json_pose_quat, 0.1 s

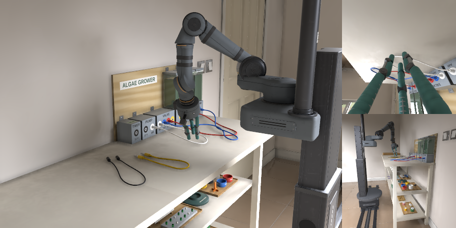R 471 -46 923, 12 -45 -89, 56 77 -31, 29. Base. Camera -342 1322 1414, 55 -80 -24, -83 -56 -1
{"arm": {"position": [0.471, -0.046, 0.923], "rotation": [0.124, 0.274, 0.932, -0.205], "gripper": 0.029}, "base": [0.000, 0.000, 0.000]}

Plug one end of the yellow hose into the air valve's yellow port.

{"arm": {"position": [0.483, -0.022, 0.933], "rotation": [0.129, -0.054, 0.948, -0.285]}}
